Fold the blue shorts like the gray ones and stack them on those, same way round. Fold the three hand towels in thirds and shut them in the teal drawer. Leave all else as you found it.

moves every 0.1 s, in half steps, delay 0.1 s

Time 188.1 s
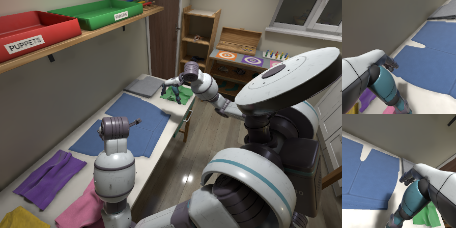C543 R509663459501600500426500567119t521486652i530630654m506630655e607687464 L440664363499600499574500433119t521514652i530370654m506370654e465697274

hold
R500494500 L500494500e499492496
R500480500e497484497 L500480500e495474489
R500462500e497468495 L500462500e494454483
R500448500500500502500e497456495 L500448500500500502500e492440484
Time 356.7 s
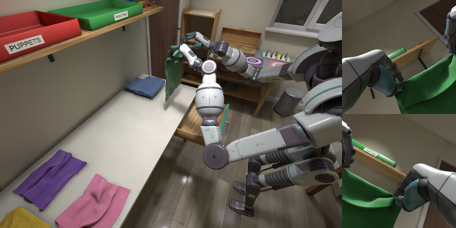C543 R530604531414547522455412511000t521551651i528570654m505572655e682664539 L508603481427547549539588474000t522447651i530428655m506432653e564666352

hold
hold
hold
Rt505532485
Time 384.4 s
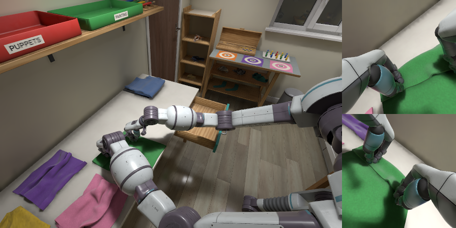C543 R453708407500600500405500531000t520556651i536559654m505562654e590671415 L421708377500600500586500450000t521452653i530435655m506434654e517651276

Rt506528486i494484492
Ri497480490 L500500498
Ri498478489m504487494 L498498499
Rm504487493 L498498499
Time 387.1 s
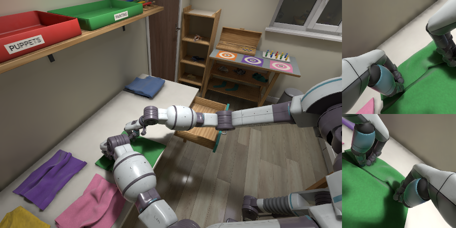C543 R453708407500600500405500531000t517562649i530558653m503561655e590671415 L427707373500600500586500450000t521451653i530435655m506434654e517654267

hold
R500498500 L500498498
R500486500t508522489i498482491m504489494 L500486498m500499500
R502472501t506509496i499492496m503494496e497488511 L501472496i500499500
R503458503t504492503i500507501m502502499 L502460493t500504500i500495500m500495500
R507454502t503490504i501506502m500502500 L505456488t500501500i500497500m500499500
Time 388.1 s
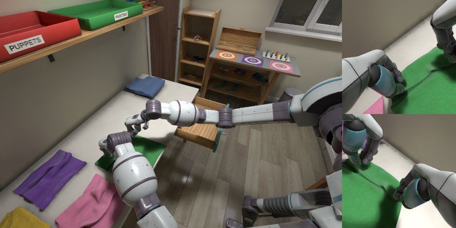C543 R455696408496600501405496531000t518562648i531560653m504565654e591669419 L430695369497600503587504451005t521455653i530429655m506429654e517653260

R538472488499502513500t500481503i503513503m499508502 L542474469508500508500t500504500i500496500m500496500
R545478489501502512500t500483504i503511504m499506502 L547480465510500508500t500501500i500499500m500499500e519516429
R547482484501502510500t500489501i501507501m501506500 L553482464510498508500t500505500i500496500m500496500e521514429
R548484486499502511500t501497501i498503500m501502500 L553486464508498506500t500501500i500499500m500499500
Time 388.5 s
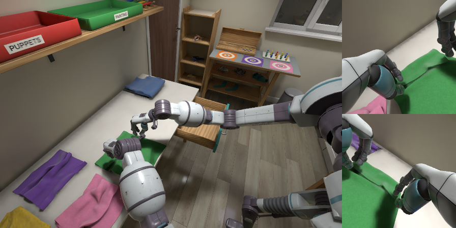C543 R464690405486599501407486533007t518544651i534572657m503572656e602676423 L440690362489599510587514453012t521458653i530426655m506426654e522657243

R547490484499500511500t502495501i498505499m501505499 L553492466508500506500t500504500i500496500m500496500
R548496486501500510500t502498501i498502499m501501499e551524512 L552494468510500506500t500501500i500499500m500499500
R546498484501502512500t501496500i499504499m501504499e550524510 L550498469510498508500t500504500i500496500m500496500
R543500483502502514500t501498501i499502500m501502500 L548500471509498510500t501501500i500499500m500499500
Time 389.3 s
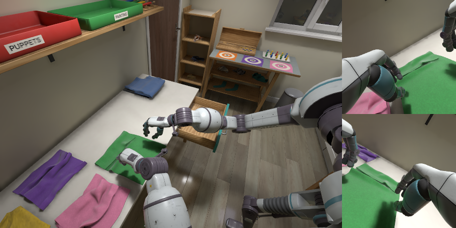C543 R481688398468595502411469534022t521537653i531579655m505579655e622686425 L459688351477595522585531457023t521464653i530420655m506420654e534664222

R548508479502504514500t501496500i499504500m501504500 L549506473509498510500t500504500i500496500m500496500e542516454
R548508479503504514500t500498500i500501500m500501500 L551508473509496510500t500501500i500499500m500499500e545518458
R551510481503502514500t500495500i500504500m500505500 L551512475509496510500t500505500i500496500m500496500e547520459
R549510481502502514500t500499500i500501500m500501500 L549512475509498512500t500501500i500499500m500499500e548520461
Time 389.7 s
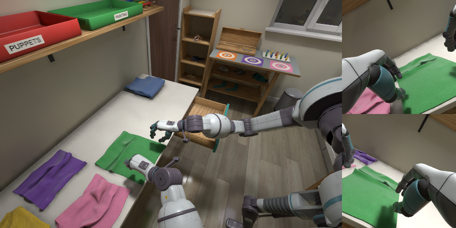C543 R491689394458591505416459535028t521533653i530582655m506582654e634692422 L469689345469591528583540461029t521467653i530417655m506417654e543667212

R541512483501502510500t500497500i500504500m500504500 L541510481506500509500t500504500i500496500m500496500e542516469
R528510487501502506500t500494500i500506500m500506500 L530508486503498505500t500506500i500494500m500494500e530512480
R513504495501500504500t500491500i500509500m500509500 L513504495503498503500t500510500i500491500m500491500e514504490
Rt500489500i500511500m500510500 Lt500511500i500489500m500489500e505502497
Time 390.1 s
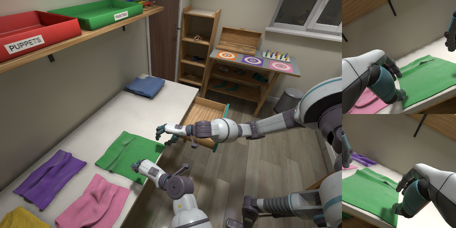C543 R499690391452587506419453536042t521527653i530589655m506590654e646696420 L477690341463587532581547464043t521474653i530410655m506410654e552671205

Rt500491500i500509500m500509500 L498502500t500509500
hold
hold
hold
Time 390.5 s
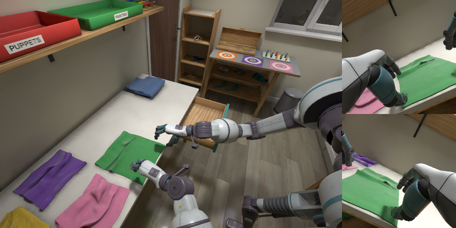C543 R499691391452587506419453536059t521519653i530598655m506598654e646696420 L477691342463587532581547464060t521482653i530402655m506402654e552671205

R506508499504502507500m500499500 L505508495502500508500t501500500
R514516497508502515500i500499500 L512516491506500515500t501499500i500501500m500501500
R523526492512502522500 L519526485508498523500
R525526492515502527500t500501500m500499500e571526461 L522526482510498531500t500499500
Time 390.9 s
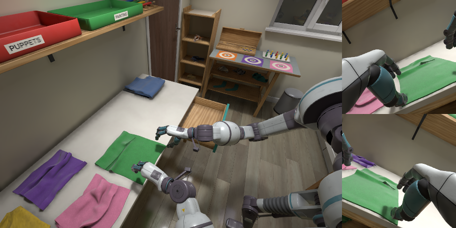C543 R500693391446584509423447534059t521518653i530598655m506598654e650698418 L478693340457584534577553466059t522482653i530403655m506402654e555673204

R526534489516504531500i500499500e577530445 L524536481512498532500t500499500m500501500
R522534490517504533500t500502500m500499500e575532431 L521536484513498534500i500501500
R520536491517502533500e573536413 L520538489513496534500
R517536494514502531500e566536394 L518538491512498532500
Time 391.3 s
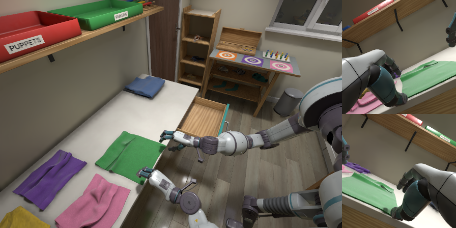C543 R504698389430569519437428528057t521519653i530597655m506597654e665703408 L481698337439569539564572472057t522481653i530403655m506403654e573683201

R515534494514502530500e556534372 L517536494512498530500e603558533
R514528497513502526500e543526376 L513530493511498526500e582544531
R511532495510502522500e532516405 L511532493510498522500e558530524
R509532496510500522500e518506456 L509532496510500522500e528514513
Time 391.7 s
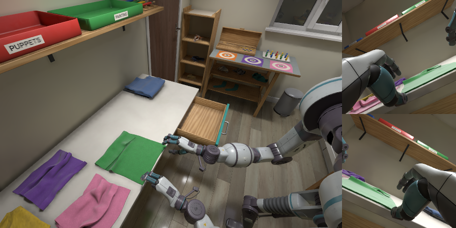C543 R507704388419552525452415522056t521520653i530597655m506597654e676710386 L484704336427553544548585478057t522481653i530404655m506403654e592694206

R507530496510500522500e506496517 L508530498510500522500e506506507
R507532496510500522500e495488567 L508532498510500522500e493502506
R506532499511500526500 L506534499511500526500
R502538500514500530500 L502538501514500530500
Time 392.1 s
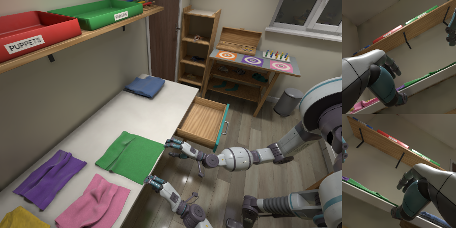C543 R509710387412537528466407515056t521520653i530597655m506597654e678709387 L486710335420537547534593485057t522481653i530404655m506403654e595696208

R488542503513500528500 L489542505513500526500
R473540509509500520500 L474540513509500520500
R461524516505500511500 L459526519505500513500
R455512520501500506500 L452512523501500506500
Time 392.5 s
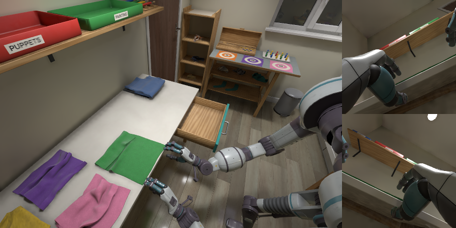C543 R506717388407519530483402508056t521520653i530597655m506597654e669707399 L482717337415518549517598493057t522481653i530404655m506403654e588697214

R454504522 L446502524
R459504519 L452504521
R469506514 L465506515
R481508507 L480508509
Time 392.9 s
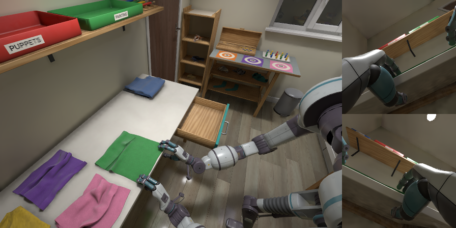C543 R497718392406517530485401507056t521520653i530597655m506597654e659706401 L472718341415517549515599493057t522481653i530404655m506403654e580697222

R491504504 L491504504
hold
hold
hold
hold
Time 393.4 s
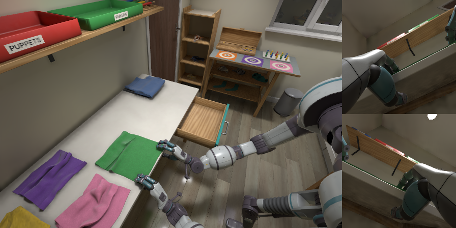C543 R495719393406517530484401507056t521520653i530597655m506597654e656706401 L470719342415517549516598493057t522481653i530404655m506403654e578698224

R500502500 L500502500
R500504500
R500504500 L500502500
R500504500
hold
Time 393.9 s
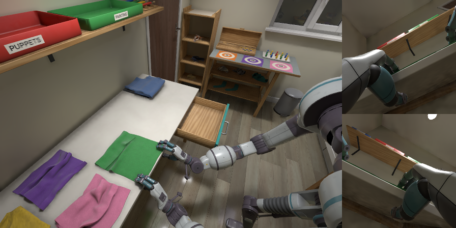C543 R495719393406517530484401507056t521520653i530597655m506597654e656706401 L470719342415517549516598493057t522481653i530404655m506403654e578698224

R500504500
L500502500
R500504500
hold
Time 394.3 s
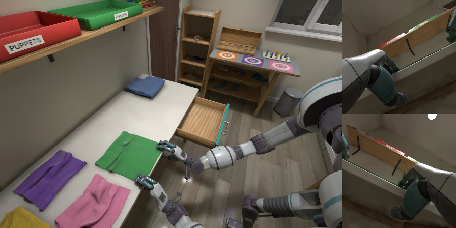C543 R495720393406517530484401507056t521520653i530597655m506597654e656706401 L470719342415517549516598493057t522481653i530404655m506403654e578698224

R500504500
L500502500
hold
R500500500
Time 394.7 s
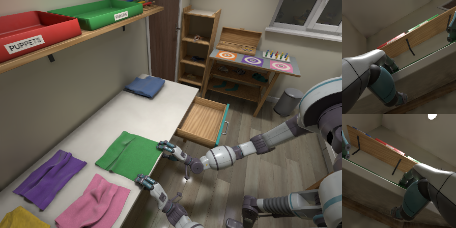C543 R495721393406517530484402507056t521520653i530597655m506597654e656706401 L470719342415517549516598493057t522481653i530404655m506403654e578698224

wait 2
Lm500501500
R500502500
R500504500 L500502500
hold
R500504500
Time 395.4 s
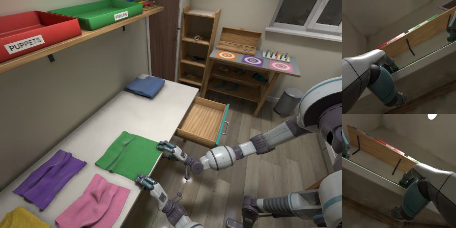C543 R495721393406517530484401507056t521520653i530597655m506597654e656706401 L470720342415517549516598493057t522481653i530404655m506403654e578698224

hold
R500504500 L500502500
hold
R500504500m500498500
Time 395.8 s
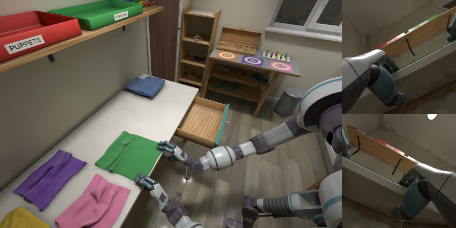C543 R495722393406517530484401507057t521520653i530597655m506598655e655706401 L470720342415517549516598493057t522481653i530403655m506403654e578698224

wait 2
Ri500498499 Li500501499m500502500
Rm501497499
hold
Rm501496499
R500502498 L500502500i499501500
R505502497 L505502497
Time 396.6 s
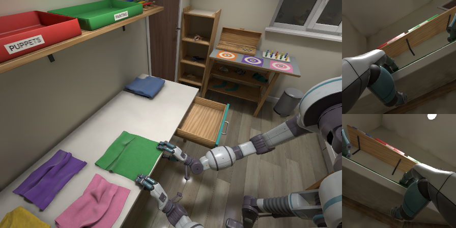C543 R495722393406517530485401507056t521520653i530597654m506597654e655706401 L471720342415517549516598493057t522481653i530404654m506403655e578698224

R511502495m500496500 L511502495
R517502494i499498500 L518502491i500501501
R518502491m499496500 L522500490
R520502491 L524500490
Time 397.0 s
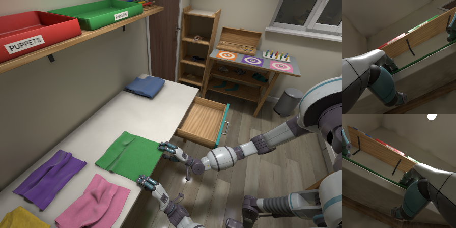C543 R498722392406517530484401507056t521520653i529597654m506597655e658706401 L474720341415517549516598493058t522481653i529403655m506403655e580698222

R520502491m499495499 L522500490m500503499
R521504493i500498501 L522502488m500503499
R520504491i501498501 L522502490
R516504492 L519502493i501502499
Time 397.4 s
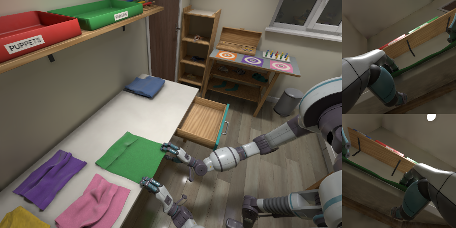C543 R502722390406517530484401507056t521520653i529597655m505597655e662706401 L478720338415517549516598493057t522481653i529403655m506403655e583697219

R511502495 L513500495
Rm501495498 Lm500504499
Ri500498499
R500504500m501495498
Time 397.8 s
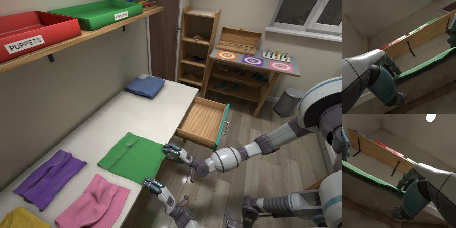C543 R503721390406517530485401507056t521520653i530596655m506597654e663706401 L480720338415517549516598493056t522481653i530404654m506404654e584697218

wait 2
Lm500503500
Li500500501
hold
Rm500494499 Li499500500
Lm501502500
Rt500501500i500498500m500498500 Lt500499500i500503500m500503500
R502502500t500503500m500499500 L500500500t500497500i500502500m500502500
R502500500t501512498i500492499m500496499 L502500500t500488499i500508499m500504499
R504498499t500502500i500497500m499500500 L504498499t500498500i500503500m500503500
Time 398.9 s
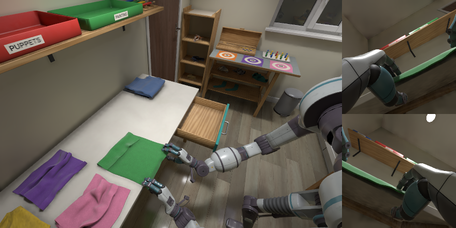C543 R504721390406517530484401507054t521522653i530596655m506597654e663706401 L480719338415517549516598493054t522479653i530405655m506404655e584697217

R503498497t500503500i500495500m499500500 L504498499t500497500i500505500m500506500
R505498497i500498500m500499501 L503496497t500498500i500505500
R504494499t501511499i499492499m501495500 L503494497i500506500m500506499
R504494499t500500501i500497500m501498500 L505494497i500506500m500507499
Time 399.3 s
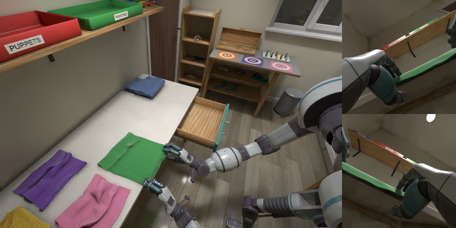C543 R504721389406517530484401507047t521526653i530593655m505596655e664706401 L481718337415517549516598493044t522474653i530409655m506408655e585697216

R504494499t500502500i500495500m500496500 L506494499t500497500i500506499m500506499
R504494499t499501500i500496500m500494500 L504494499i500506500m500506500
R502492500i500495500m500490500 L502494500t500496500i500506500m500505500
R502494500t500503500i500495500m500489500 L500494500m500505500
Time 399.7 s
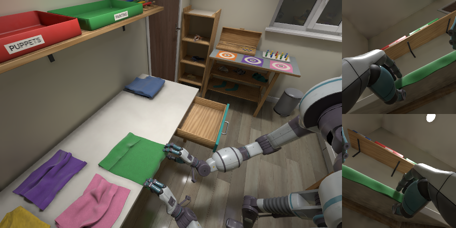C543 R505720389406517530484402507039t522530653i530588655m506592655e665706401 L482717337415517549516598493036t522471653i530415654m506413655e585697216

R502494500t500504500i500495500m500495500 L500494500t499496500i500505500m500506500
R502494500t500506501i500495500m500494500 L502494500i500505500m500506500
R500494498t500504500i500495500m500494499 L502494500t500495501i500505500m500506500
R500494498t500503500i500495500m500494499 L502494500t500493500i500505499m500506499
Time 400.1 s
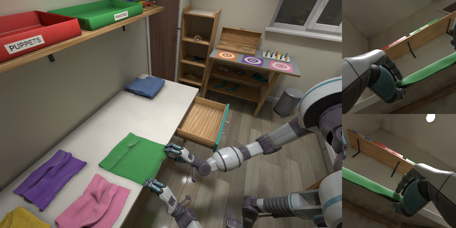C543 R505718389406517530484402507027t521535653i530582655m506583655e666706401 L482716337415517549516598493026t521467653i530421655m506420655e585696215

R500494500t500505500i500495500m500494500 L500494500t500495500i500505500m500506500
R502494500t500504500i500495500m500495500 L502494500t500494500i500505500m500506500
R502494500t500504500i500495500m500495500 L502494500t500495500i500505500m500505500
R502494500t500505500i500495500m500494500 L502496500t500495500i500506500m500506500
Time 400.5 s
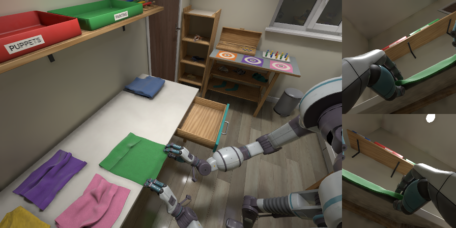C543 R506716389406517530484401507014t522540653i530575655m506576655e667706401 L482714337415517549516598493012t522460654i530428655m506427655e586696214

R500494500i500494500m500494500 L500496500t500494500i500506500m500506500
Rt500505500i500494500m500494500 L500496500t500495500i500506500m500506500
Rt500505500i500494500m500494499 Lt500495500i500507499m500507499
Rt500505499i500493499m500494499 Lt500493500i500507499m500507499
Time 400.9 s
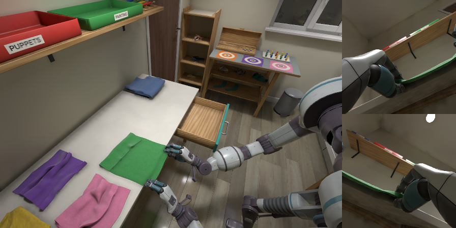C543 R506715389406517530484401507005t522544654i530569655m506569655e667706401 L482713337415517549516598493002t522455654i530433656m506433656e586696214

Rt500507499i500493499m500493499 Lt500493498i500506498m500504498
Rt500503499i500497499 Lt502477492i499516494m501509496
Rt500505499i500494498m500498499 Lt504463484i498526489m501514493
Rt501520493i499485494m500493496 Lt505458481i498529487m501516492
